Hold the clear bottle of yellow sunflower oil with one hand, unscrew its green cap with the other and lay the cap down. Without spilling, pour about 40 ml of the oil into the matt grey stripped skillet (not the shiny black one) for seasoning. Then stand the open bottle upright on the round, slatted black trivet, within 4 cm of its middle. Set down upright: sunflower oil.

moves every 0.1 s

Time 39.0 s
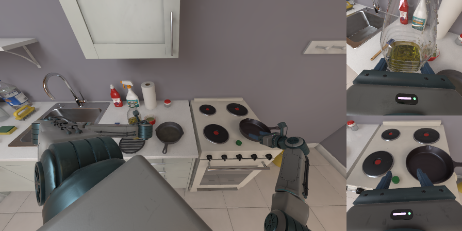C542 R631652372481557580597500523069e586626255 L440644385450551570583508555075e382592327 E544542

L473514480503487492500
L473514485502489495500
L476512488501491498500
L483509491501493499500
L490506494
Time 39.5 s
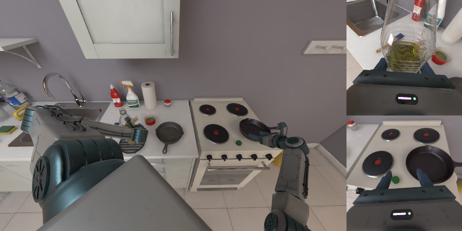C542 R631652372481557580597500523069e586626255 L431650380444553564575500566075e381581330 E544542

L495502496
hold
hold
hold
hold
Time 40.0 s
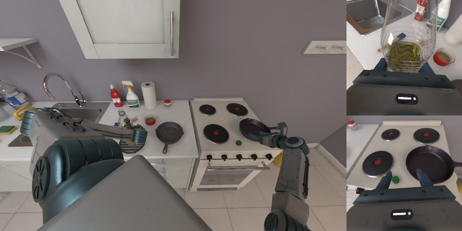C542 R631652372481557580597500523069e586626255 L429651379443553563574499567075e380583329 E544542

L500499497
L500501497
L500502497
L500502498
L500503498
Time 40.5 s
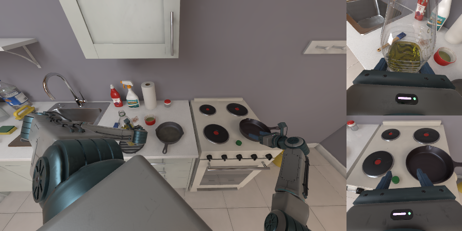C542 R631652372481557580597500523069e586626255 L429653379443553563574499567075e380587326 E544542

L500503498
L501504498
L500497498
hold
hold
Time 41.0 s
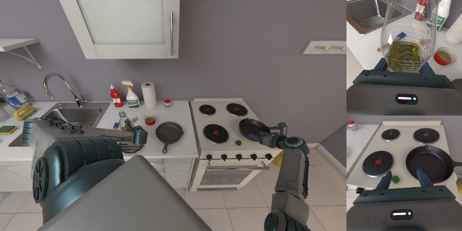C542 R630652372481557580597500523069e586626256 L429653380443553563574499567075e380589325 E544542

hold
hold
hold
L500498498500500500535
hold
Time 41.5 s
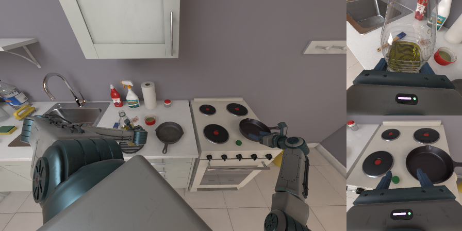C542 R630651372481557580597500523069e586626255 L429653379443553563574500567075e380588325 E544542

L500498498
hold
hold
hold
hold
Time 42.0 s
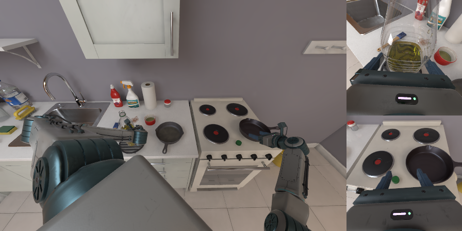C542 R630652372481557580597500523069e586626256 L429653379443553563574500567110e380589325 E544542

hold
hold
L502498496
L506498492500501500500
L513498485500503500500
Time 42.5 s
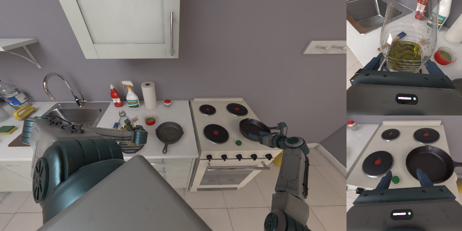C542 R630652372481557580597500523069e586626256 L430653379443553563574500567110e380590324 E544542

L520498478500505500500
L527498470500507500500
L533498465501508500500
L534498464501508500500
L532498466501507500500
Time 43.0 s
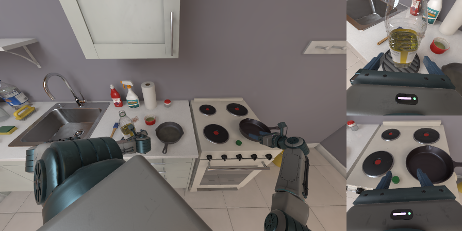C542 R631651372481557580597500523069e586626256 L440653369449553567579500561110e382612306 E544542

L525497473501505500500
L518498480501504500500
L511498488
hold
hold
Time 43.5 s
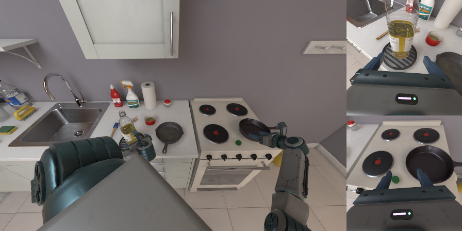C542 R630652372481557580597500523069e586626256 L446653362452553570582500557110e389626290 E544542

hold
hold
hold
hold
hold
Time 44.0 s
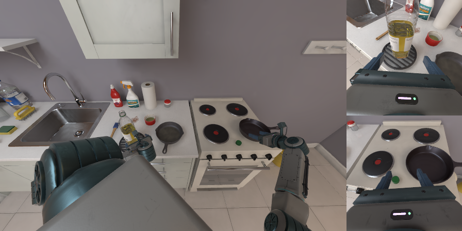C542 R630652372481557580597500523069e586626256 L447653362452553570582500557110e389626289 E544542

L500500499
hold
hold
hold
hold
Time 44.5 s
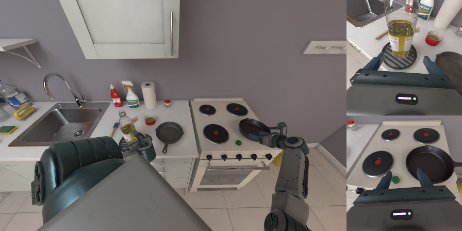C542 R630652372481557580597500523069e586626256 L447653362452553570582499557110e389627289 E544542

hold
hold
hold
hold
hold
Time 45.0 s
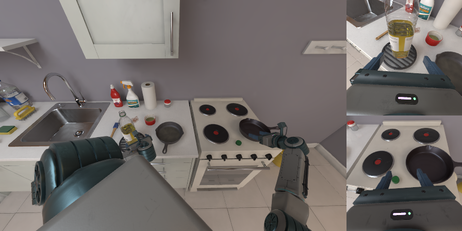C542 R630652372481557580597500523069e586626256 L447653362452553570582499557110e389627289 E544542

hold
hold
hold
hold
hold
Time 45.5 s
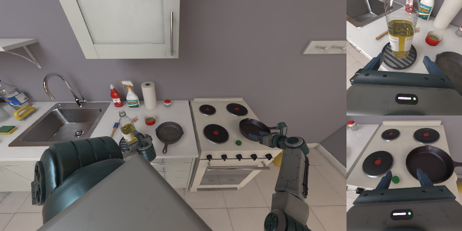C542 R630652372481557580597500523069e586626256 L447653362452553570582500557110e389627289 E544542

hold
hold
hold
hold
hold
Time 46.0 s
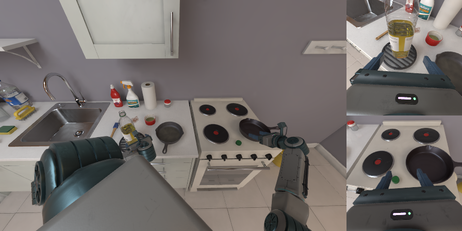C542 R630652372481557580597500523069e586626256 L447653362452553570582500557110e389627289 E544542

done
